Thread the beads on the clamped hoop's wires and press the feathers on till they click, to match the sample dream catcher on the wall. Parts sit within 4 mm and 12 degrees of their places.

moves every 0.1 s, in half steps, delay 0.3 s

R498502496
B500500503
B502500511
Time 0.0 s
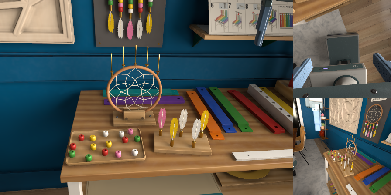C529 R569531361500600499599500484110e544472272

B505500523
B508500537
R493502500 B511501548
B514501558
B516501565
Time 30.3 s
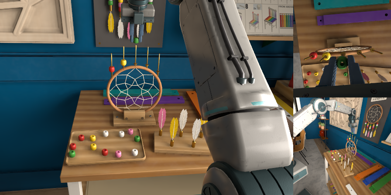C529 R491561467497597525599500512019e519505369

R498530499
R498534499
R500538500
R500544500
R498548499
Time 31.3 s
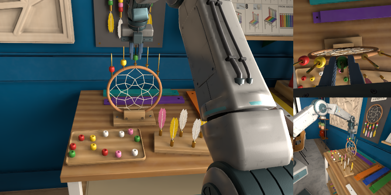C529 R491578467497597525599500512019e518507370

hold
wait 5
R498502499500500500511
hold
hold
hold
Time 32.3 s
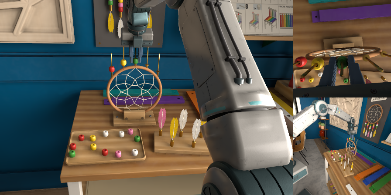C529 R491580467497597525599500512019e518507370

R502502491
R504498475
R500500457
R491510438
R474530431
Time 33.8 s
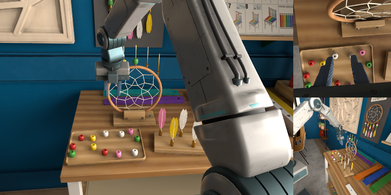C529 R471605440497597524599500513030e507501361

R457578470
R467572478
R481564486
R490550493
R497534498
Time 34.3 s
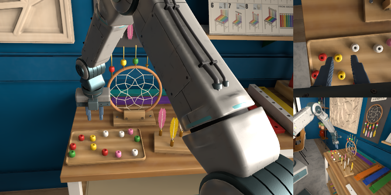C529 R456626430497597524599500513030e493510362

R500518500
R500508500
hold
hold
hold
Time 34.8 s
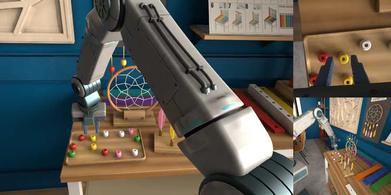C529 R453637428497597524599500513030e488517364

hold
R502502501
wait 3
R500512500
R500524500
R500532500
R500534500
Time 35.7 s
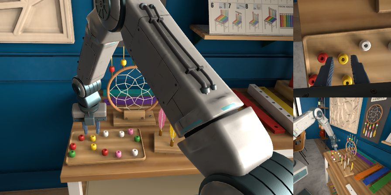C529 R454637428497597524599500513030e488517364

R499526502
R500518500
R500510500
hold
hold
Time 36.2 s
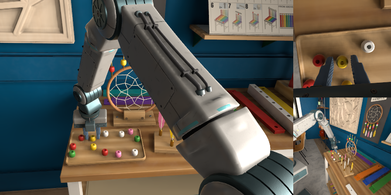C529 R454644428497597524599500513030e486521366

hold
R498502499498500499480
hold
R500502500
hold
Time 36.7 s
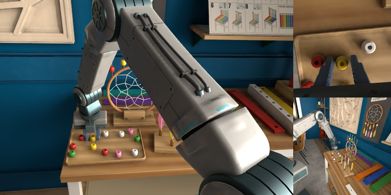C529 R454645428497597524599500513028e486522367

R500494500
R500478500
R505456504
R514434511
R528420519
R539414524
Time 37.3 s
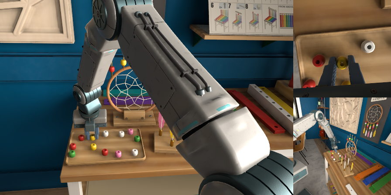C529 R454643428497597524599499513020e487521366

R547414528
R550414530500502500500
R553416532
R553418532e560460487
R555420534
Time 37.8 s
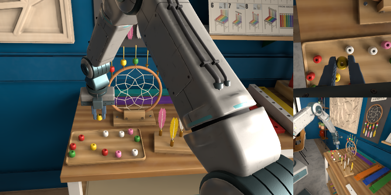C529 R462621433497597524599500513020e498508363

R555418534
R553418532502500501500
R553418532
R553418532
R552418534
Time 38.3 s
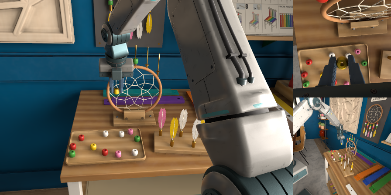C529 R477598442497597524599500512020e512498360

R554420535501500498500
R556420539
R551426546
R546438552
R535458556
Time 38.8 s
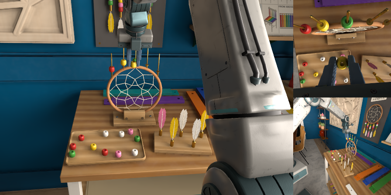C529 R492575451497597525599500512020e521493357

R522480557
R508498549
R500510533
R497510518
hold
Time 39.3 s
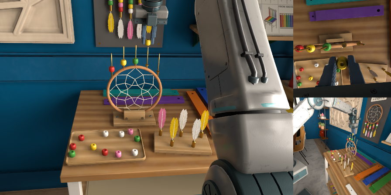C529 R503560464497597525599500512020e525499364

hold
hold
R500504500
R500508500
R500514500
R501518498
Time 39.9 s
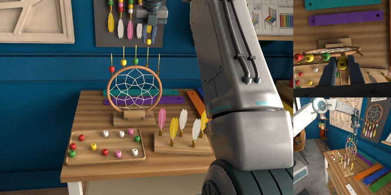C529 R503561469497597525599500512020e524504369

R500524497
R498526499
R498530499
R498534499
R498538499
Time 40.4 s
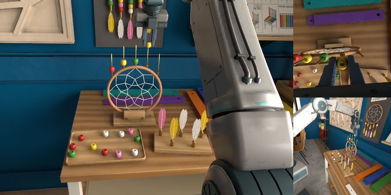C529 R503565469497597525599500512020e524504369

R498544499
R498546499
R498546499
R498534499
R498522499
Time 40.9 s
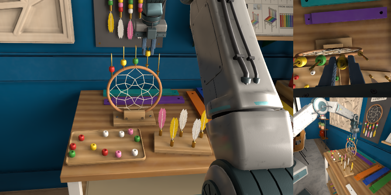C529 R503574469497597525599500512020e524505370

hold
hold
hold
R500502500500500500510
hold
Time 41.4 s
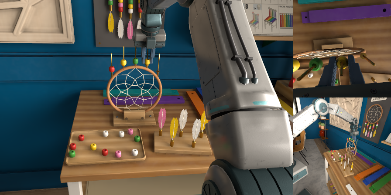C529 R503581469497597525599500512020e524506371

hold
R498502499
R498502496
R500500483
R502498467
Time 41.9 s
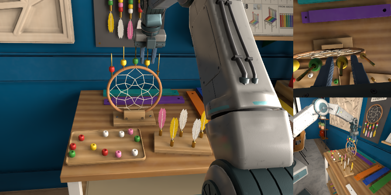C529 R503581469497597525599500512030e524506371

R494502445
R476514432
R452532434
R435550444502500501500
R425560454503500500500
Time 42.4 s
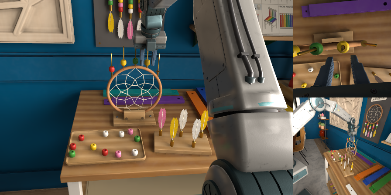C529 R502581460497597525599500512030e525500365

R421560458503500500500e462504494
R419560462504500501500
R420560463
R420560463504500501500
R420560463
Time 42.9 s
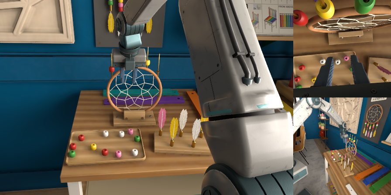C529 R484595446497596528599500512030e516497360

R420562463504500501500
R422562464
R425564464504500501500
R426564465
R434568468
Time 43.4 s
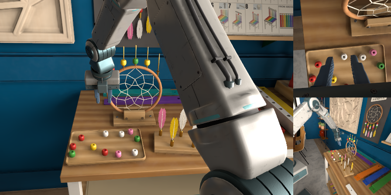C529 R462611437497595531599500512030e501502359

R444570475502498501500
R463566482
R480556490
R491542496
R497528498
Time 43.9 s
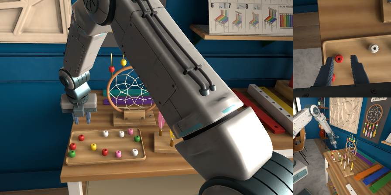C529 R445629428496594533599500513030e484512357

R500514500
hold
hold
hold
R500512500
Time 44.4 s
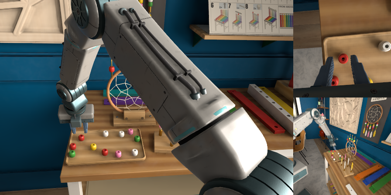C529 R443636428496594533599500513030e479518358

R500524500
R500532500
R501534498
R501528498
R500518500
R500510500
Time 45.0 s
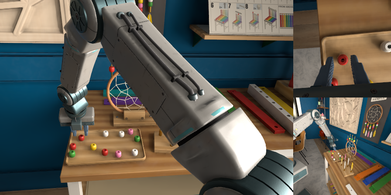C529 R443640428496594533599500513030e478521359

hold
hold
hold
R500502500500500500480
hold
hold
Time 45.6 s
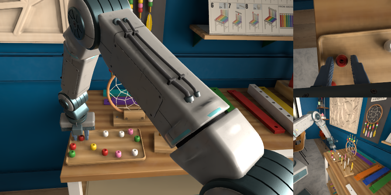C529 R443644428496594533599500513030e477524360

hold
R500492500
R498474499
R508452503
R526432512
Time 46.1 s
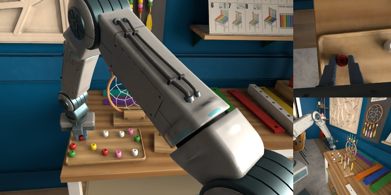C529 R443644428496594533599500513019e477524360

R544420521
R561418526
R568420529
R573424532501502498500
R573426532
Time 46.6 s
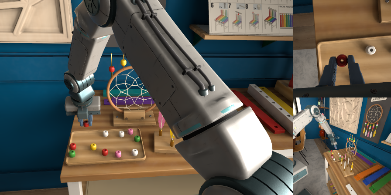C529 R450627431495594534599500513019e484513358

R574428531500500500500e576456495
R576428532e576460495
R579426534500500500500e570464490
R575426534
R575428534
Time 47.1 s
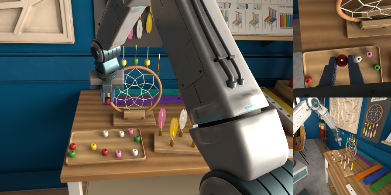C529 R470606439496594534599500512019e503500357

R575428534
R575426534
R576428535
R575430536
R573434542
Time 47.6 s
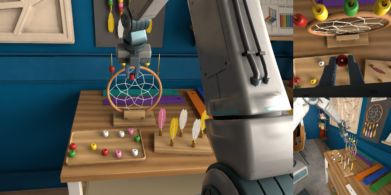C529 R491586448496594534599500512019e519492355

R569440552
R555460556
R536482559501500498500
R518500553
R505508536
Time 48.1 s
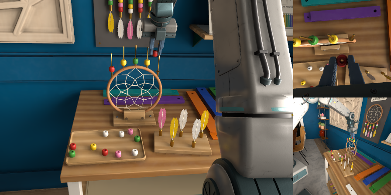C529 R511567459495594534599500513019e530491355

R498510519
hold
hold
hold
R499502502
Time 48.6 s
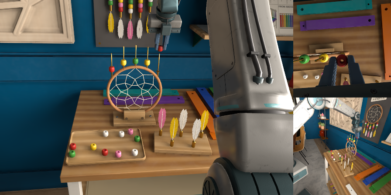C529 R514567469496594534599500513019e531498364

hold
hold
R499508502
R500514503
R500518503
R499520502
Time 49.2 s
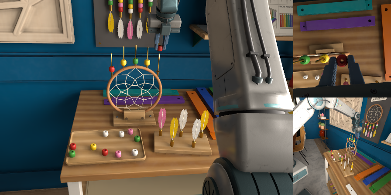C529 R514567469496594534599500513019e531498364

R498524499
R498528499
R498530499
R498534499
R500538500
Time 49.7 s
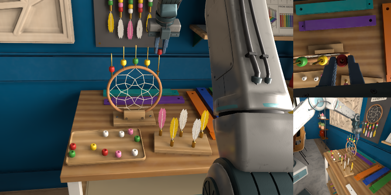C529 R514571470496594534599500513019e531499365

R500542500
R498546499
R498544499
R498534499
R500520500
